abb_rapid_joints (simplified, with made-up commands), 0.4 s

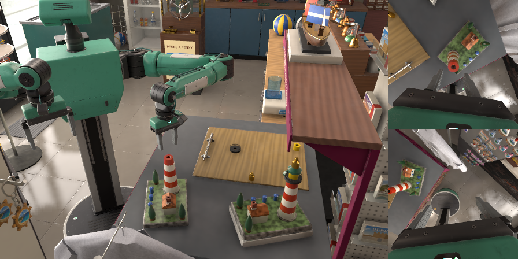R joints 118 35 -97 97 -66 96 -130, 565 -150 413, 0 1 -100, 19 -98 -1, 110. L joints 95 51 -89 114 94 -93 76, 524 224 254, 1 0 -100, 20 -98 0, 52. Torso joints 677. Base. Camera 1501 -85 954, -78 33 -53, 41 91 -2
T_ROB_R: MoveAbsJ [118.1,35.4,-97.1,97.1,-66.2,96.1,-129.6], v10, fine, tool0;
T_ROB_R: g_MoveTo 110.0;
T_ROB_L: MoveAbsJ [95.0,50.6,-88.7,114.3,94.5,-93.2,75.5], v10, fine, tool0;
T_ROB_L: g_MoveTo 51.5;
Set_torso [677.0];
Set_base [0.0,0.0,0.0];

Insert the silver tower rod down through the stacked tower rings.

T_ROB_R: MoveAbsJ [118.2,35.3,-97.0,97.1,-66.1,96.2,-129.5], v10, fine, tool0;
T_ROB_L: MoveAbsJ [95.4,50.6,-88.4,114.4,95.0,-93.6,75.6], v10, fine, tool0;
